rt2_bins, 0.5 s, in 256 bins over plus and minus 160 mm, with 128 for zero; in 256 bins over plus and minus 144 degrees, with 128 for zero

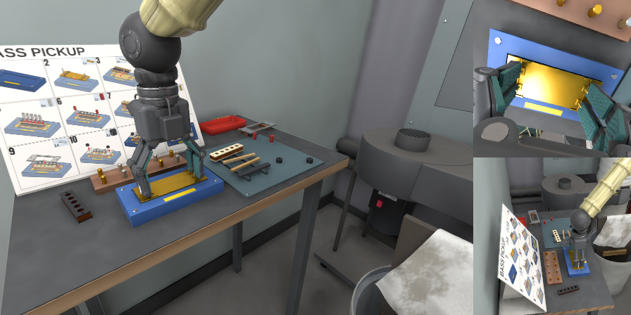R 798 -305 36, 0 -1 -100, -25 -97 1, 91. Camera 455 -71 274, 55 -71 -44, -79 -62 1

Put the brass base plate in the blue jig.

0 127 129 125 128 128 128 65
